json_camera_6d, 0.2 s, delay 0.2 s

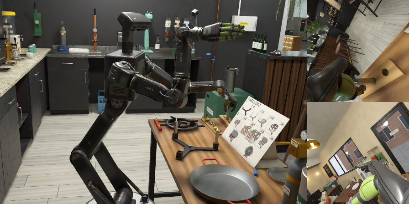R 352 -298 1301, 98 15 12, 13 -6 -99, 96, tips 15 -12 123, 21 106 124, 4 106 125, -13 107 122, -28 104 102. L 524 57 2112, -8 79 61, -99 2 -16, 18, tips 15 -23 124, 15 -70 125, 7 -44 75, -10 -40 66, -21 -39 59. Base. Camera 734, 5 -96 -28
{"right": {"position": [0.352, -0.298, 1.301], "rotation": [0.143, -0.987, 0.076, 0.131, -0.058, -0.990], "gripper": 0.096, "thumb": [0.015, -0.012, 0.123], "index": [0.021, 0.106, 0.124], "middle": [0.004, 0.106, 0.125], "ring": [-0.013, 0.107, 0.122], "little": [-0.028, 0.104, 0.102]}, "left": {"position": [0.524, 0.057, 2.112], "rotation": [0.138, 0.611, -0.779, -0.987, 0.024, -0.156], "gripper": 0.018, "thumb": [0.015, -0.023, 0.124], "index": [0.015, -0.070, 0.125], "middle": [0.007, -0.044, 0.075], "ring": [-0.010, -0.040, 0.066], "little": [-0.021, -0.039, 0.059]}, "base": [0.000, 0.000, 0.000]}

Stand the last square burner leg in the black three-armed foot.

{"right": {"position": [0.352, -0.298, 1.301], "rotation": [0.143, -0.987, 0.077, 0.131, -0.058, -0.990], "gripper": 0.096, "thumb": [0.015, -0.012, 0.123], "index": [0.021, 0.106, 0.124], "middle": [0.004, 0.106, 0.125], "ring": [-0.013, 0.107, 0.122], "little": [-0.028, 0.104, 0.102]}, "left": {"position": [0.524, 0.057, 2.112], "rotation": [0.136, 0.611, -0.779, -0.988, 0.024, -0.154], "gripper": 0.014, "thumb": [0.015, -0.023, 0.124], "index": [0.015, -0.061, 0.126], "middle": [0.006, -0.044, 0.075], "ring": [-0.010, -0.040, 0.066], "little": [-0.021, -0.040, 0.059]}, "base": [0.000, 0.000, 0.000]}
